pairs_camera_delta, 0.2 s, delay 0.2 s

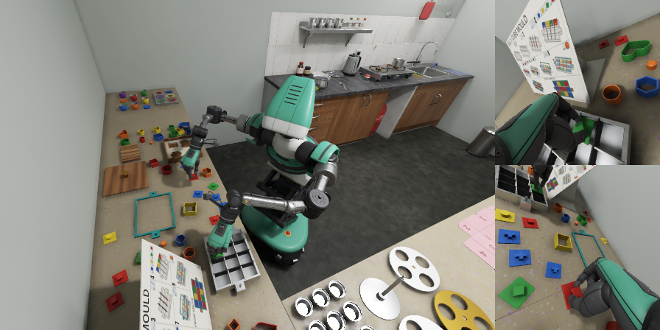R -275 49 1134, -7 76 65, -42 56 -71, 7, tips 15 31 124, 15 63 125, 6 45 63, -10 42 56, -22 42 51. L -120 321 845, -7 76 64, 41 -56 72, 6, tips 15 -31 124, 16 -59 126, 7 -45 63, -10 -42 56, -22 -42 51. Base. Camera 854, 7 -77 -64

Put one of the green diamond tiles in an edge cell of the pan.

R: position x=+0 y=+0 z=+0 grip=-7 thumb thumb_x=+1 thumb_y=+10 thumb_z=-3 index index_x=+1 index_y=-10 index_z=-3 middle middle_x=+0 middle_y=+0 middle_z=+0 ring ring_x=+0 ring_y=+0 ring_z=+0 little little_x=+1 little_y=+0 little_z=+0 | L: position x=-3 y=+3 z=+2 rotation rx=-0.6 ry=-1.6 rz=-0.4 grip=-6 thumb thumb_x=+1 thumb_y=-12 thumb_z=-3 index index_x=+2 index_y=+12 index_z=-4 middle middle_x=+0 middle_y=+0 middle_z=+0 ring ring_x=-1 ring_y=+0 ring_z=+0 little little_x=+0 little_y=+0 little_z=+0 | base forward=+0 left=+0 turn_left=+0.0
